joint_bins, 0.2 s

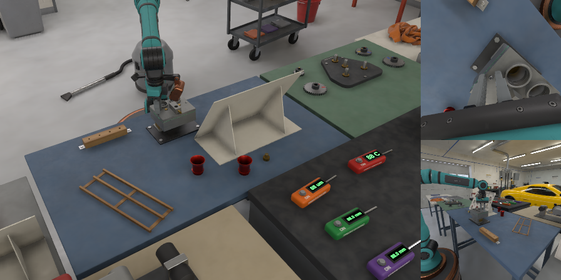R joints 0 -9 108 0 81 -76, 562 -2 128, 0 0 -100, -97 24 0, 18. Base. Camera 1912 -6 1030, -77 12 -62, 16 99 0

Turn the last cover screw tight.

128 128 128 128 129 45 41 128 128 128
